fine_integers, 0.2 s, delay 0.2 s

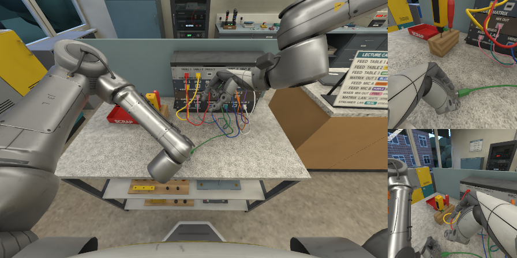R 469 -44 1163, -15 60 -78, 94 34 9, 20, tips 14 25 134, 16 76 135, 7 46 80, -11 44 71. L 444 41 883, 26 -52 -81, -72 -67 20, 17, tips 15 -27 134, 16 -74 135, 7 -47 81, -11 -43 71. Base. Head 0 48. Camera 134 -1 1412, 67 0 -74, 0 -100 0
46946,-4405,116324,-14499,-21328,-6034,1987,1439,2515,13413,1650,7600,13520,715,4643,7986,-1070,4371,7116,44423,4135,88267,24664,-9852,6320,1695,1467,-2702,13435,1641,-7356,13508,658,-4678,8052,-1071,-4332,7127,0,0,0,11,8361

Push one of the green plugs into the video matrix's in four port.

46930,-4396,116331,-14498,-21337,-6032,1986,1421,2508,13412,1663,7543,13509,711,4656,7953,-1068,4371,7124,45741,2781,87928,25010,-9918,7095,1711,1448,-2629,13428,1613,-7377,13505,646,-4671,8052,-1070,-4331,7149,-4,-8,-1,14,8333
